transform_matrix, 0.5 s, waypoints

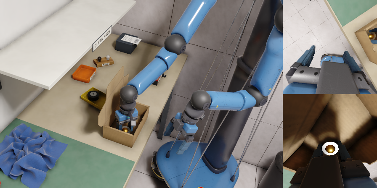R 577 -18 22, 0 0 -100, -100 -5 0, 51. L 470 215 142, 34 0 -94, 0 -100 0, 94. Base. Camera 1053 858 1085, -40 -65 -64, -89 44 11
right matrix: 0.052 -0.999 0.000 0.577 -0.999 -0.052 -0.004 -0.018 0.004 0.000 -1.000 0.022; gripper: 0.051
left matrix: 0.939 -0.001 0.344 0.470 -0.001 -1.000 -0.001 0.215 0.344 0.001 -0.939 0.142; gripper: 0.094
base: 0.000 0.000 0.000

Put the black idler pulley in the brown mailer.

right matrix: 0.052 -0.999 0.000 0.577 -0.999 -0.052 -0.004 -0.018 0.004 0.000 -1.000 0.025; gripper: 0.066
left matrix: 0.939 -0.002 0.344 0.470 -0.001 -1.000 -0.001 0.215 0.344 0.001 -0.939 0.142
